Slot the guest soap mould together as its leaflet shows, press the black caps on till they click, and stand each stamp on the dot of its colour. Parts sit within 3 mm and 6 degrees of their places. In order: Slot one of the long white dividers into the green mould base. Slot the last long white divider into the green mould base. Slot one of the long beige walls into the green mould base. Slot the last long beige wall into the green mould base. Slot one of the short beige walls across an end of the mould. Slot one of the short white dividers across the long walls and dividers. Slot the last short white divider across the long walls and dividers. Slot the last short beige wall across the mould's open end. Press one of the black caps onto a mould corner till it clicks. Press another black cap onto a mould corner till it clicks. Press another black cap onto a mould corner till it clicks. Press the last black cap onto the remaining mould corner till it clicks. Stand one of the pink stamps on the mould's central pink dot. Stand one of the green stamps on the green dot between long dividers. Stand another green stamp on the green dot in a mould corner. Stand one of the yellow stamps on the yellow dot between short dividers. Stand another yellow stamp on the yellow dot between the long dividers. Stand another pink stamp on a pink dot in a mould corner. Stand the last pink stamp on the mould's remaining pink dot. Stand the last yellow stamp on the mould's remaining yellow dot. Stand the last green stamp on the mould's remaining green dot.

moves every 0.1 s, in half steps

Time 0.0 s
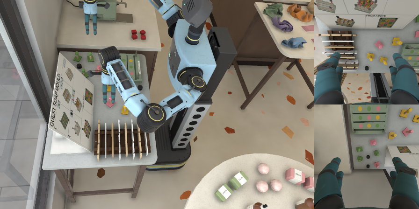C554 R444711519500600500512500401111t519434631i519566631m481566631r481434631e504668565 L476732431500600500488500599112t519566631i519434631m481434631r481566631e524693373

R502498500 L502498500
B499503503
B498512509
B496525519
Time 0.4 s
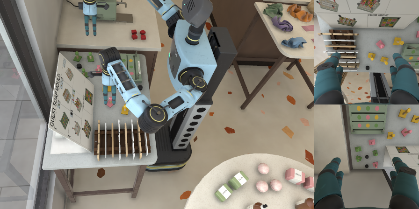C554 R444711515500600499514499401111t519434631i519566631m481566631r481434631e503668563 L478731428500600499486501599112t519566631i519434631m481434631r481566631e526693371

B493538528
R507496483 B491548536
B489555542
B488559546
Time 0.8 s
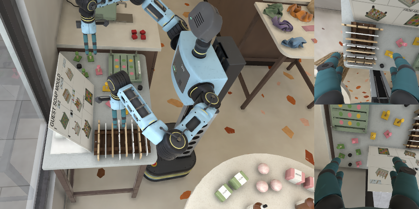C554 R448710478500600500524500403111t519434631i519566631m481566631r481434631e502668536 L492732395500600500475500597112t519566631i519434631m481434631r481566631e543693347

B487561547
B488560546
B489557544
B490551539
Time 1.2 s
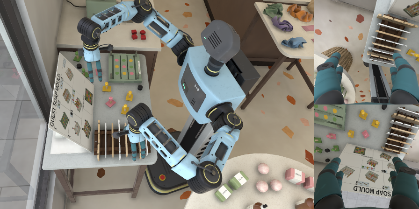C554 R458710437500600500537500407111t519434631i519566631m481566631r481434631e504668502 L513731360500600500463500593112t519566631i519434631m481434631r481566631e570693320

B492542532
R501500508 B494530523
L498498512 B497518514
hold
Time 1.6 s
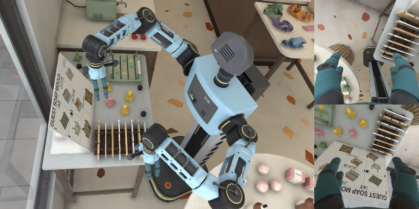C554 R465710419500600500542500409111t519434631i519566631m481566631r481434631e507668483 L524731345500600500457500590112t519566631i519434631m481434631r481566631e586693306

hold
hold
hold
hold
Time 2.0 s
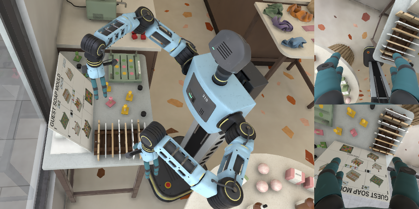C554 R464711420500600500542500409111t519434631i519566631m481566631r481434631e507668483 L523732347500600500458500591112t519566631i519434631m481434631r481566631e586693306

hold
hold
hold
R512506492500498500500t500503500i500497500m500497500r500503500 L513488494500498500500
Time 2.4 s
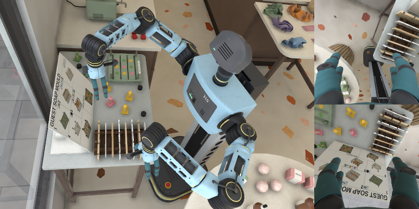C554 R465711420500600500542500409111t519434631i519566631m481566631r481434631e507668483 L523732346500600500457500591112t519566631i519434631m481434631r481566631e586693306

R526516480500494500500t500512500i500488500m500488500r500512500 L529480485500494500500
R542542465500478500500 L547482473500476500500
R554570456500458500500t500511500i500489500m500489500r500511500 L560492468500454500500
R559596449500438500500t500511499i500490499m500490499r500510499 L565504466500436500500
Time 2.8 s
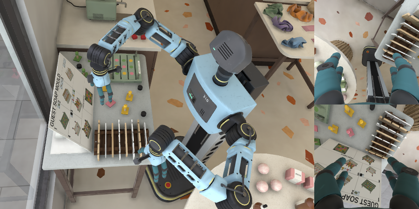C554 R471718414500600501555501416090t519447631i519553631m481553631r481447631e506669482 L530729342500600500444500583112t519566631i519434631m481434631r481566631e592693303

R562610448498426500500t500511500i500489500m500489500r500511500 L563512464500426500500
R562614448498420500500t500511500i500489500m500489500r500511500 L561516466500420498500
R561614449498416500500t500512500i500488500m500488500r500512500 L561518466500418498500
R561614449498416500500t500512500i500489500m500489500r500511500 L560518468500418498500
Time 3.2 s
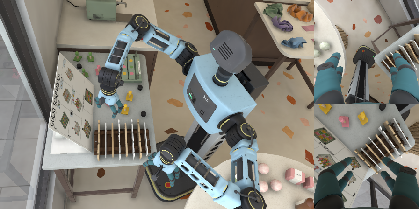C554 R480737405500600501586501449063t519462631i519541631m481541631r481459631e503675479 L540732336499600500413499550112t519566631i519434631m481434631r481566631e604695300

R561616449498416500500t500512500i500489500m500489500r500511500 L560518468500420498500
R561618449498418500500t500512500i500488500m500488500r500512500e484546451 L560518468500420498500
R559618451498420500500t500512500i500488500m500488500r500512500e487546445 L560518468500420500500
R552610458498430500500t500512500i500488500m500488500r500512500 L560520468498420500500
